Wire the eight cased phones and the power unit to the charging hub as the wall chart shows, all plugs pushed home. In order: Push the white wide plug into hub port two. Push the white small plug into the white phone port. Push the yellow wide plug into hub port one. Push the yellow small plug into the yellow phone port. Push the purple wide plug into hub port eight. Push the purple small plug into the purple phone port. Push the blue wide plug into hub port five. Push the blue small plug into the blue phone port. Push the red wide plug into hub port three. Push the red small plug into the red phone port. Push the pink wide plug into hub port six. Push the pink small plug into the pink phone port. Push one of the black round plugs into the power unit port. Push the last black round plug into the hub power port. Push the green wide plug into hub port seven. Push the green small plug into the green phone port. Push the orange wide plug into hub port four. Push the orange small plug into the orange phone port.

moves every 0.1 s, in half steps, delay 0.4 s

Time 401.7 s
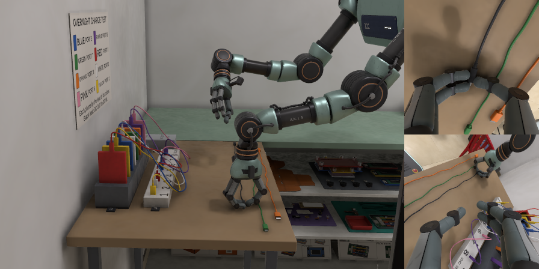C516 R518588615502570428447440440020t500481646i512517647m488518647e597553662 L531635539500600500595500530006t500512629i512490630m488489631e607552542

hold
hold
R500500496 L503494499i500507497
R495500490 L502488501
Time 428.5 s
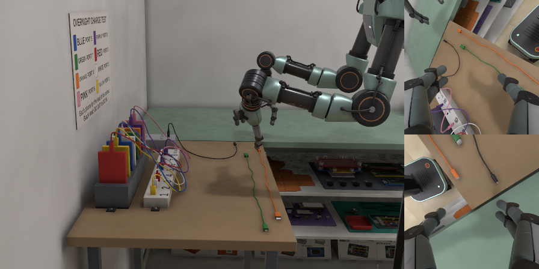C516 R556608688493600498414495551090t500444646i512551647m488551647e637563672 L537598602503576564546556431091t500556646i512448647m488449647e613564546

R470512501501488498500t500509491i500490496m500490496 L473488509503502499500t500491500i500512500m500512500
R470512501501488498500t500510488i500491499m500491499 L473486509503502499500t500491500i500513500m500512500
R470512499503488499500t500511489i500488500m500489500 L476486508503502499500t500489500i500513500m500512500
R473512498503490499500t500509493i500495500m500495500 L476488508505502498500t500488500i500506500m500506500
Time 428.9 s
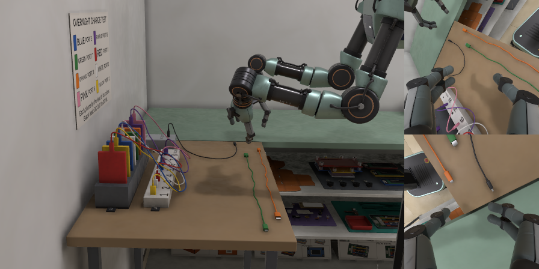C516 R549611688496600499410497543063t500453645i512533635m488533635e629561671 L531595604505574567546558432068t500548646i512461647m488463647e606562548

R475514499501490498500t500507497i500495500m500495500 L476486508505502498500t500488500i500506500m500505500
R478518500501492498500t500506500i500497500m500497500 L474486507503502499500t500487500
R480520501501494498500t500505500 L473488509503504499500t500497499i500505499m500504499
R483520500500496500500t500507500 L475488510t500493498i500507498m500507498
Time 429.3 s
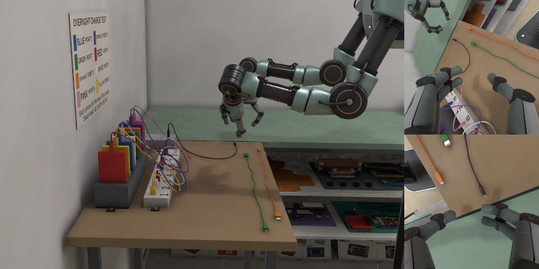C516 R542614688498600499406498535038t500467633i512522631m488522631e622558672 L525593606507573568545558433043t500536646i512476647m488477647e599560550

R485520501500496500500t500506500 L477486508503502499500t500497499i500502499m500502499
R489516500500496500500t500506500 L482488508t500491498i500504499m500504499
R494510500t500500499i500499499m500499499 L487490506502500501500t500499501i500497501m500496501
R498502499502498501500t500502498i500497498m500497498 L495494502502500501500
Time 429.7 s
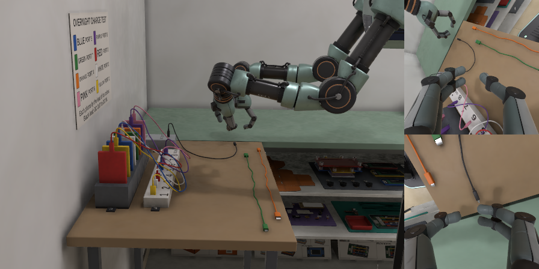C516 R537619688500600500404500529025t500475630i512517631m488517631e615554672 L519591608510571570545560433024t500523646i512482647m488482647e591556551

Rt500500499i500500499m500499500
Rt500503499i500499499m500498499
Rt500505499i500497499m500497499
Rt500501501i500501501m500501501
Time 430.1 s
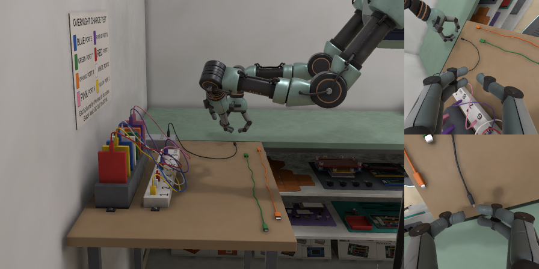C516 R534623688500600500404500526018t500481630i512516631m488516631e611552673 L514589609511570571545560434014t500517644i512485646m488486646e587553553

Rt500500501m500502501
hold
R502498501
hold
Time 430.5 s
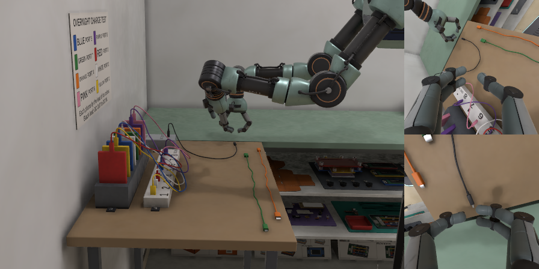C516 R534623688500600500403500526014t500483628i512514629m488514629e611552673 L514588609511569571544561434020t500519646i512483647m488482646e586553553

hold
R502510501
R502524501500502500500
R504536501
R502540501
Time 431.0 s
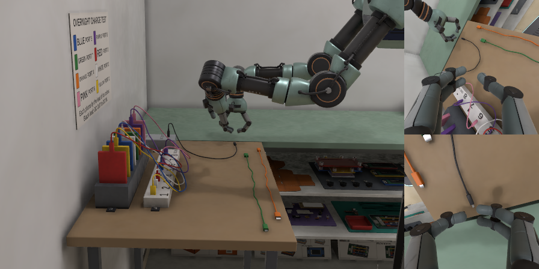C516 R533623688500600500403500526015t500483629i512516630m488516630e611552673 L514588609511569571544561434020t500519646i512483647m488482646e586553553

R504534501
R504526500
R503516499
R503510499
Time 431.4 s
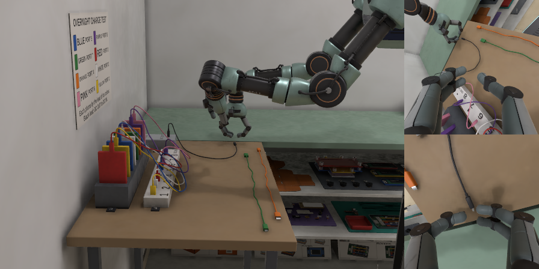C516 R533629689500600500404500527015t500483629i512516630m488516630e610551674 L514588609511569571544561434020t500519646i512483647m488482646e586553553

hold
R502500501
hold
hold
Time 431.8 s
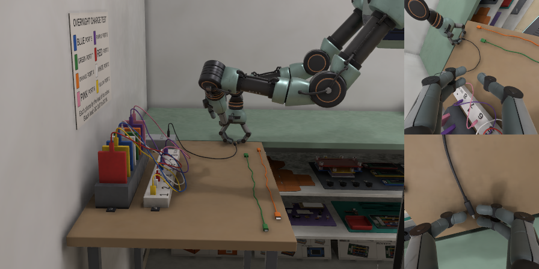C516 R533634689500600500404500527015t500483629i512516630m488516630e608549674 L514588609511569571544561434020t500519646i512483647m488482646e586553553

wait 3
R503498499
R503500499
R503500499
Rt500505500i500495500m500495500
hold
R504502500
R504500500t500503500i500496500m500495500
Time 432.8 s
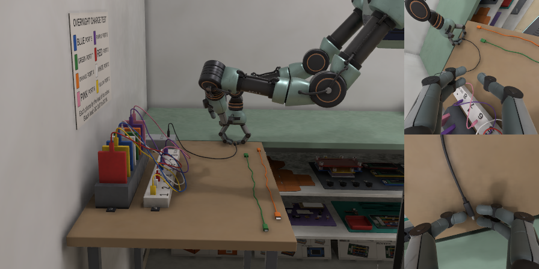C516 R533635689500600500404500527015t500483629i512515630m488516630e607548675 L514588609511569571544561434020t500519646i512483647m488482646e586553553

Rt500498501i500496501m500500501
Rt500499500i500501500
Rt500502498i500499499m500498499
Rt500507496i500497497m500495497
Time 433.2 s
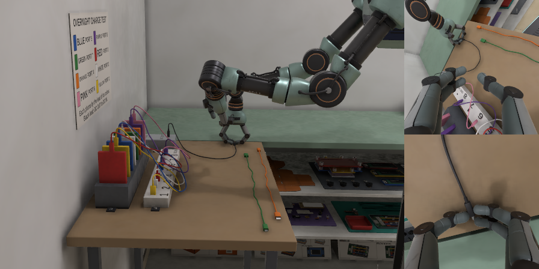C516 R533635689500600500404500527007t500488629i512511630m488511630e607548675 L514588609511569571544561434020t500519646i512483647m488482646e586553553

Rt500508495i500494497m500494496
Rt500507496m500495497
Rt500508496i500493497m500495498
hold
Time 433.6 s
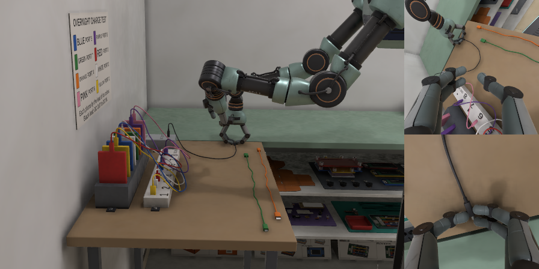C516 R533635689500600500404500527006t500487629i512510630m488510630e607548675 L514588609511569571544561434020t500519646i512483647m488482646e586553553

hold
hold
R503494499 L500500504
R503488499 L496500509
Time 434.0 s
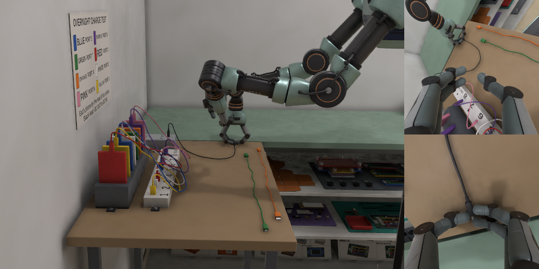C516 R533635689500600500404500527004t500489628i512510630m488509629e607548675 L514588609511569571544561434020t500519646i512483647m488482646e586553553

R500476494 L493500517
R499462487 L494500521
R494446472t500507496i500492496m500494498 L492500525
R490436460496502500500 L491500522
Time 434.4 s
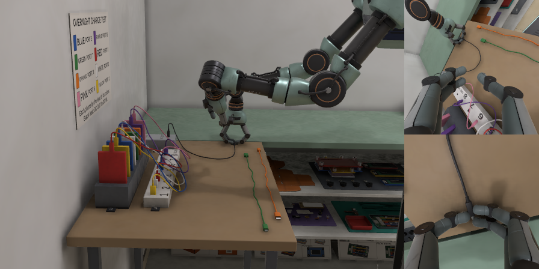C516 R534635689500600500404500527003t500489629i512510630m488509629e607548674 L514589610511569571544561434020t500519646i512483647m488482646e586553553

R486438447487506499500 L491500522
R486450443479510498500 L491500522
R483458440473512498500 L491500522
R483464440468514498500 L491500524
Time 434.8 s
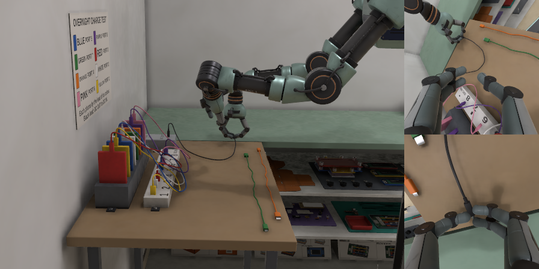C516 R532626684500600500404500527002t500490628i512509630m488508630e609550672 L512589615511569571544561434020t500519646i512483647m488482646e584551557

R483466440466516500500 L493500523
R483466438464516499500 L493500523
R483466438464516499500 L493500523
R483468438464516499500 L493500523
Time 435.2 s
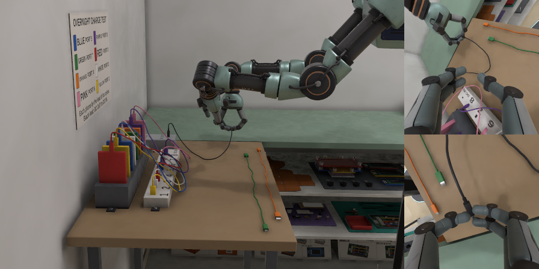C516 R528616672500599484406505533002t500490628i512509630m488508630e607549669 L509590620511569571544561434020t500519646i512483647m488482646e581549560

R485468438464516499500 L491500522
R483468438466516500500 L491502522
R483468438466516500500 L491500522
R485468440466516500500 L492500521
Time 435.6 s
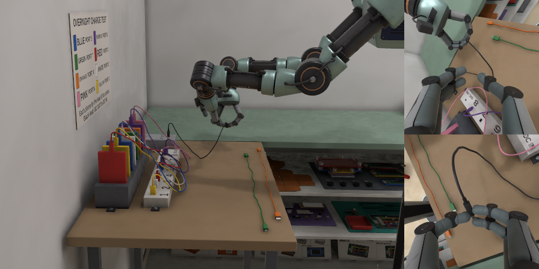C516 R524609657497591459411516542002t500490629i512509630m488508630e604547669 L507590625511569571544561434020t500519646i512483647m488482646e579546564

R489474451472512500500 L495498518
R493482463478510500500 L499498513
R498488482 L500498506
hold
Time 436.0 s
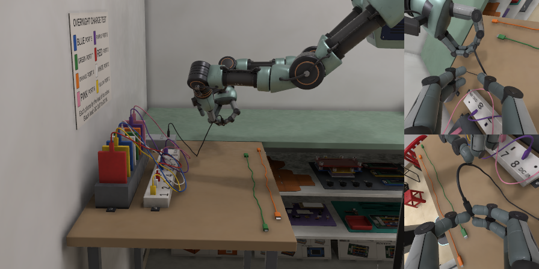C516 R519602644491578438416528547002t500490629i512509630m488508630e603545669 L505591630511569571544561434020t500519646i512483647m488482646e576542567

hold
R503498499
hold
hold
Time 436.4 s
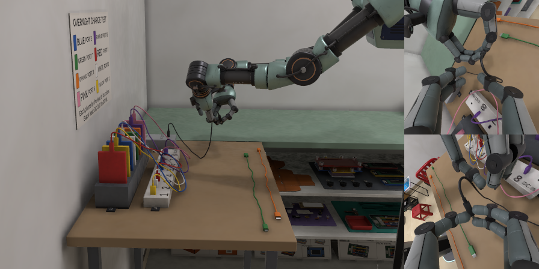C516 R517599637487570429419534548002t500490629i512509630m488508630e603546668 L504591632511569571544561434020t500519646i512483647m488482646e574540569

hold
L511496500496496499500
L522496500494490498500
L532496500491484496500
L539494500489480496500
L539494500489480496500
L534498500490482494500
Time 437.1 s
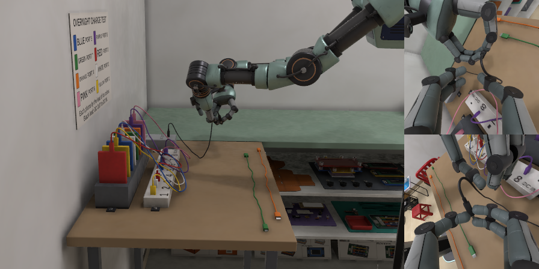C516 R517599637487570429419534548002t500490629i512509630m488508630e603546668 L504591632510570571545560434020t500519646i512483647m488482646e575541569

L523500502493490495500
L512502502498496499500t500495500i500505500m500504500
Rt500508496i500491496m500500501 L507504503500498500500m500505500
L505504504t500495500i500506500m500505500
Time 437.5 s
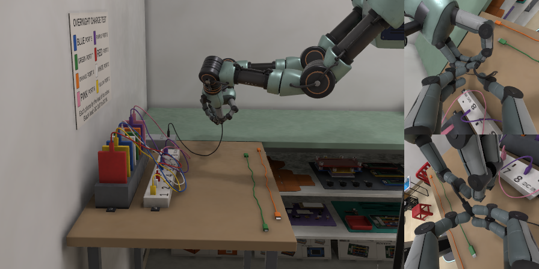C516 R517599637487570429419534548001t500490628i512509630m488507630e603546668 L511591632503575566556553437020t500519646i512483647m488482647e586550571

L505502504t500495500i500506500m500505500
Ri500490494 Lt500495500i500506500m500505500
L504500501t500495500i500503500m500505500
Lt500495500i500500499m500505500
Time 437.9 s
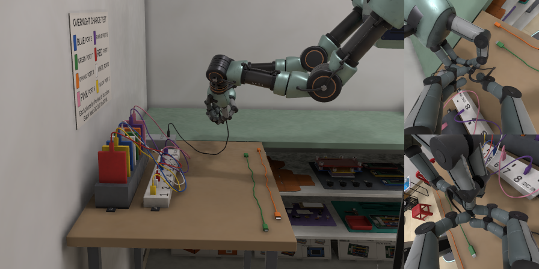C516 R517599637487570429419534548000t500490628i512509630m488503628e603545668 L514592633501577564560550438014t500516646i512485647m488484647e590552572

L503500499t500499500m500505500
L503500499m500505500
L504500501m500505500
L504500501m500505500
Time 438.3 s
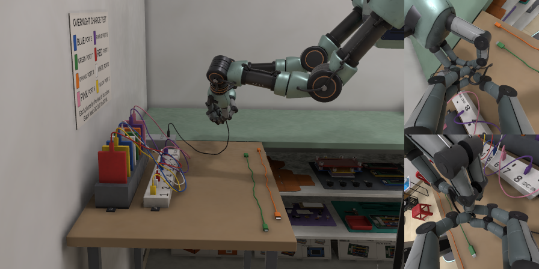C516 R517599637487570429419534548000t500491629i512510631m488504628e603545668 L514592633501577564560551438004t500511646i512490648m488490647e590552573

Lt500492497i500506498m500504498
Lt500480490i500515494m500512493
Rt500507495i500489493m500501501 L504500501t500471482i500523488m500520487
Lt500470480i500525487m500520487
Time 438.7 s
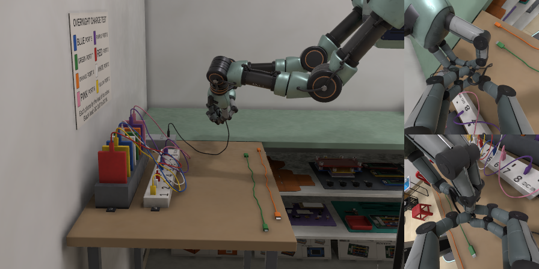C516 R517599637487570429419534548000t500491629i512510631m488504629e603545668 L514593633501577564560551438001t500510646i512488647m488496647e590552573

L502500501t500472481
L502500501m500517489
hold
Rm500502502 L504500501
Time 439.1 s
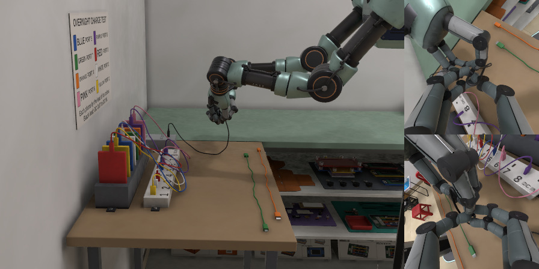C516 R517599637487570429419534548000t500491629i512510631m488504629e603545668 L515593633501577564560550438000t500506644i512489646m488501644e591552573

hold
hold
Rt500505496i500491495
Rt500502499i500497499m500500501
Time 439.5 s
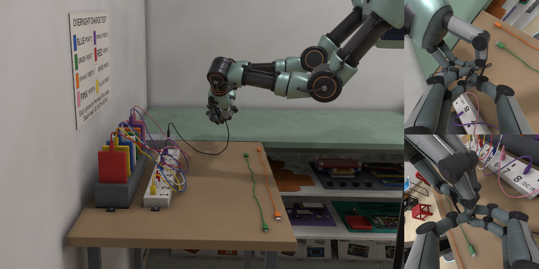C516 R517599637487570429419534548000t500491629i512510630m488504629e603545668 L515593634501577564560550438000t500505644i512489646m488502643e591552573

Rt500499500i500501500m500501500
Rt500498500i500502500m500502500
Rt500496500i500503500m500504500 L502498501
Rt500495500i500504500m500505500
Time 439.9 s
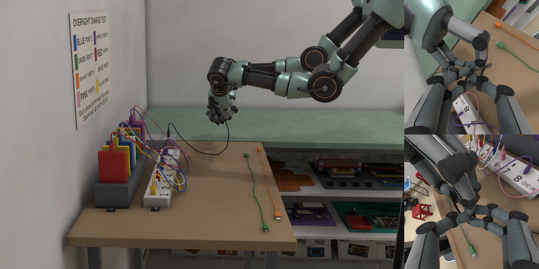C516 R517599637487570429419534548000t500491629i512510631m488504629e603545668 L515593634501577564560550438000t500505644i512489646m488502643e591552573

Rt500491500i500509500m500514501
Ri500509499m500516501
Ri500504499m500515501
Rm500508501
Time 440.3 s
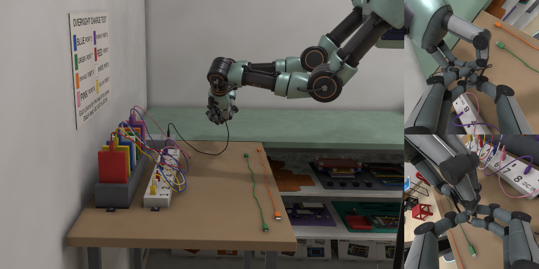C516 R517599637487569429419534548005t500488629i512513631m488506629e603545668 L515594634501577564560550438000t500505644i512489647m488502643e591552573

Ri500498500m500500501
Rm500496500
Rm500496500
hold
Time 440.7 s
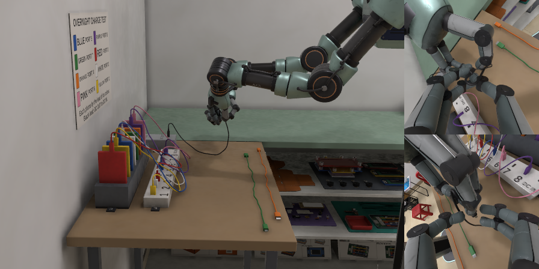C516 R517599637487570429419534548024t500480629i512521630m488522630e603545668 L515594634501577564560551438000t500505644i512489647m488502643e591552573

R504498501
R506502507
R509504514
R512508524
R514510531
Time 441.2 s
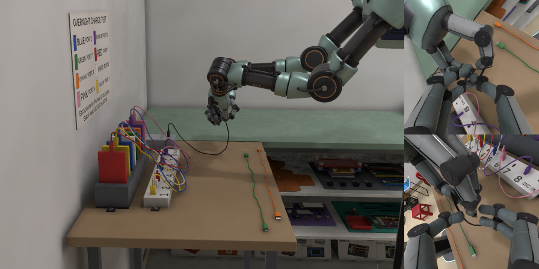C516 R517599637487570429419534548023t500480629i512519630m488520630e603545668 L515594634501577564560550438000t500505644i512489647m488502643e591552573

R513510528
R509506521
R506502511
hold
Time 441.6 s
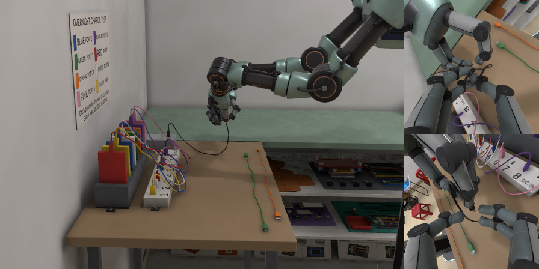C516 R518600640487570429419534548022t500480629i512519630m488519630e604546670 L515594634501577564560550438000t500505644i512489647m488502643e591552573

hold
hold
hold
hold
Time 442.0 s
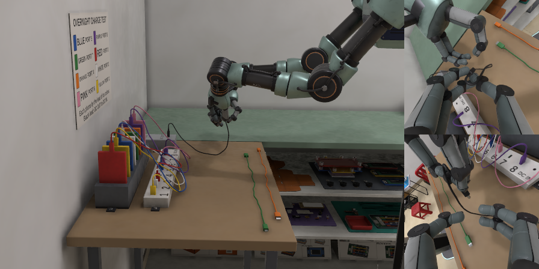C516 R520602645487570429419534548022t500480629i512519630m488519630e605547673 L515594634501577564560550438000t500505644i512489647m488502643e591552573

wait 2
B504500496
B514501485
B528503471
B539503460
B545503454
B545503454
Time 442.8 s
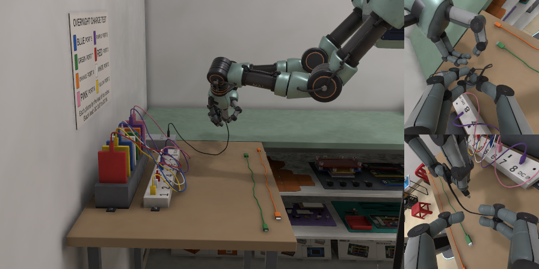C516 R520602645487570429419534548022t500480629i512519630m488519630e605547673 L515593634501577564560551438000t500505644i512489647m488502643e590552574

B539503460
B528502470
B514501484
R516490491
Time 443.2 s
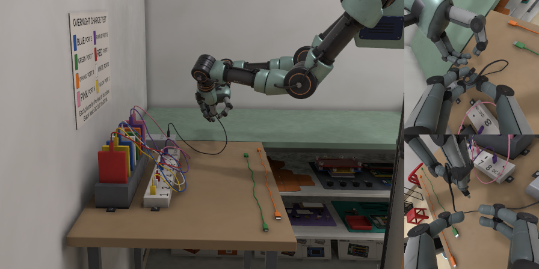C516 R510602663479570431425534557022t500480629i512519630m488519630e597546681 L503594653508577563553551432000t500505644i512489647m488502643e572552584

hold
hold
hold
hold
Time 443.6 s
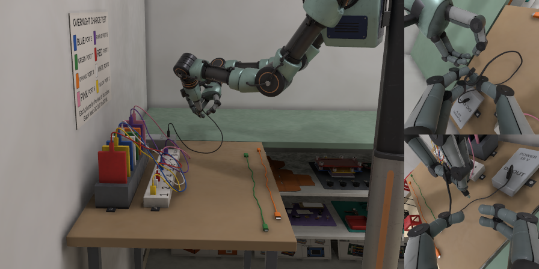C516 R502603680473569433431534563022t500480629i512519630m488519630e593548688 L495594670514577562546550427000t500505644i512489647m488502643e558552594

hold
hold
hold
hold
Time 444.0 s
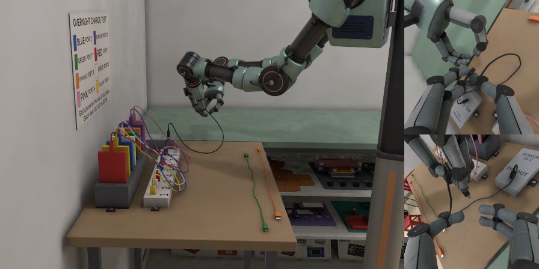C516 R504602678473570433430534563022t500480629i512519630m488519630e593547688 L497593669514577562546551427000t500505644i512489647m488502643e558552594

hold
R515506510507500498500 L489502485495496502500
R531514525516498498500 L476506467490494505500
R554520538523496496500 L465510446484490509500
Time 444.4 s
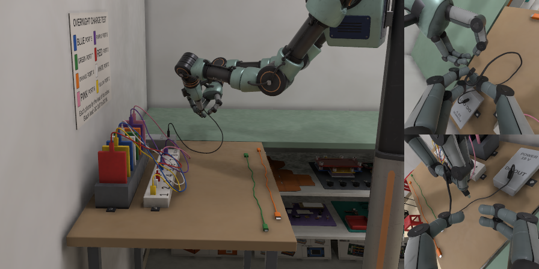C516 R503602679473570433431534563022t500480629i512519630m488519630e593547688 L496594669514577562546550427000t500505644i512489647m488502643e558552594

R569522548530496495500 L458512432480486512500
R578522552534498494500 L454514424478484513500
R578516552534498494500 L452516425476484512500
R579510550533500492500 L449516427476484512500
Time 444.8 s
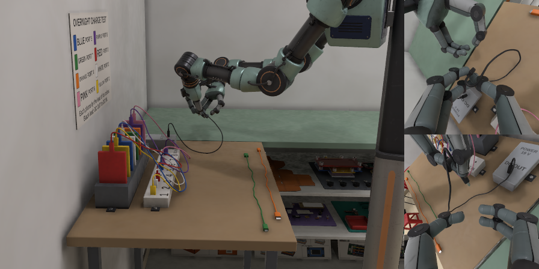C516 R507604682474573437431531565022t500480629i512519630m488519630e595549688 L493594666511579560547548426000t500505644i512489647m488502643e557552593

R579504550533500492500 L450518429476486512500
R582496549533502492500 L453524439481488510500
R584490548533502492500 L455530450484490509500
R587482542533504492500 L462542470
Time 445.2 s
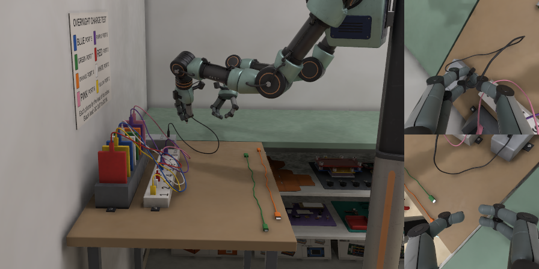C516 R523609693478587456430518570022t500480629i512519630m488519630e608557686 L483598650498588547551541425000t500505644i512489647m488502643e555553588

R584478539531504491500 L470550488497496503500
R568480531524504492500 L484540498499498502500
R547484523517504494500 L496524500
R525490512 L500510500
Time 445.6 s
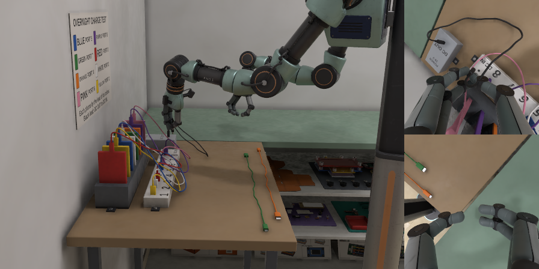C516 R540609704484596479432504573022t500480629i512519630m488519630e622563683 L471604637488594533556534424000t500505644i512489647m488502643e551552584

hold
R503498499
hold
hold
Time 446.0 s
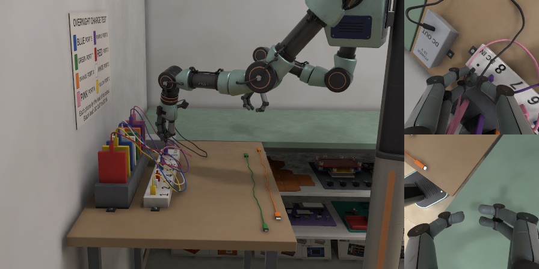C516 R555605712488599499434493575022t500480629i512519630m488519630e633565681 L467613636486594531556533424000t500505644i512489647m488502643e547549585

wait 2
R501500498502500501500
hold
R503498499500500500500
hold
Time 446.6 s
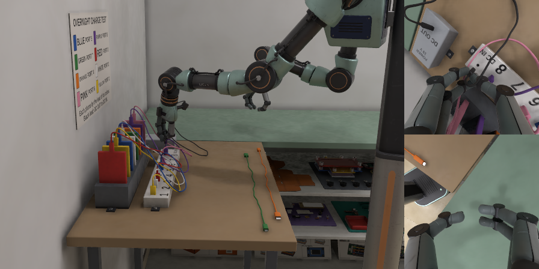C516 R556604712489599499435493575022t500480629i512519630m488519630e633565681 L467613636486594531556533424000t500505644i512489647m488502643e547549585

hold
hold
hold
L503500499
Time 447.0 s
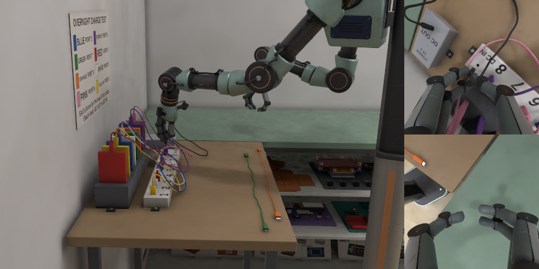C516 R556605712489599500435493575022t500480629i512519630m488519630e633565680 L467613636486594531556533424000t500505644i512489647m488502643e547549585

L503502497498500499500
L505506498497500497500
L506506500
L506506500499502497500
L507506498499502497500
L505506498
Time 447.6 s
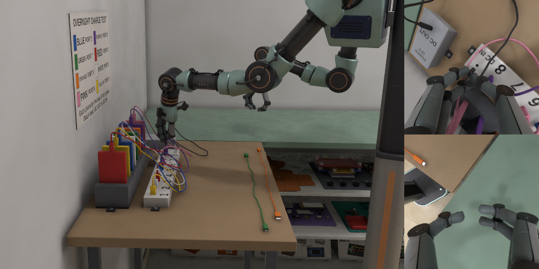C516 R556605712489599500435493575022t500480629i512519630m488519630e633565680 L467614635487594530557532424000t500505644i512489647m488502643e547549585

L503508499498500499500
L503508499
L502506501
L503508499
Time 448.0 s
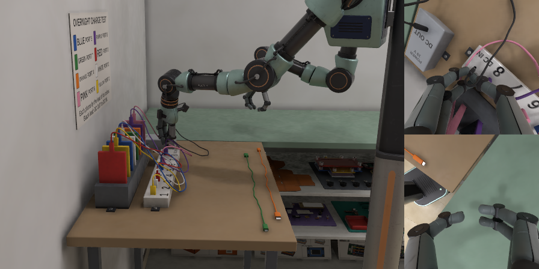C516 R556605712489599500435493575022t500480629i512519630m488519630e633565680 L468616636489595529557530423000t500505644i512489647m488502643e546548585

L501506498
L503508497
L504508495
L504510495
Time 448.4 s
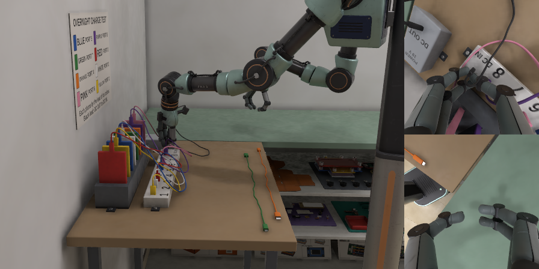C516 R556605712489599500435493575022t500480629i512519630m488519630e633565680 L468618636489595529557529423000t500505644i512489647m488502643e546548586

L504514495
L504518495
L507518494
L507518494
